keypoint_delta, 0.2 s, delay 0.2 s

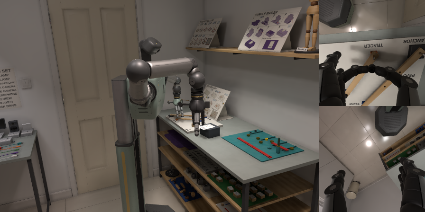R 163 449 1180, 0 100 -1, 20 1 98, 126, tips 0 -75 145, 23 74 147, 0 74 147, -23 74 147. L 132 717 2262, 1 100 -4, -20 4 98, 11, tips 0 16 128, 23 -79 144, 0 -13 130, -23 -78 145. Base. Camera 800, -1 27 96, 100 5 0

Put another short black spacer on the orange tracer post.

R501500500 L491518501501499489497500511t500490494i500500500m500518489r500500500 B500500500
